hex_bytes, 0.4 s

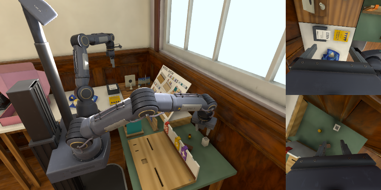R 313 583 612, 16 96 22, 80 1 -60, 46. L -286 396 1291, 0 100 0, 31 0 -95, 110. Base. Camera 719, -2 49 87, 100 3 0

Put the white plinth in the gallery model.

94F8779746F7864B3094C800800800800800800000800800800
